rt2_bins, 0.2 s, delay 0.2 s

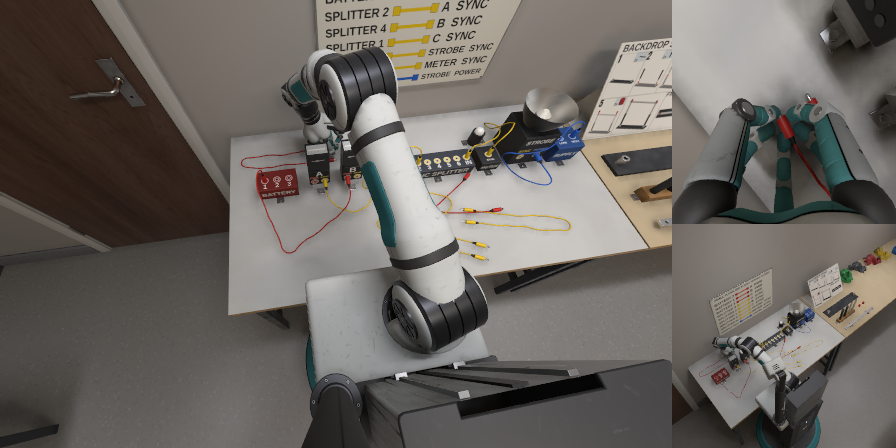R 675 87 780, -2 -34 -94, 3 94 -34, 24, tips 0 -21 146, 18 -6 146, 12 16 146, -12 16 146, -18 -6 146. Base. Camera 5 177 1539, 44 -7 -90, -17 -99 0

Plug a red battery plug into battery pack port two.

0 129 130 130 96 129 128 220 128 128 128 128 128 128 127 127 128 128 128 128 128 128 128 128 128 128
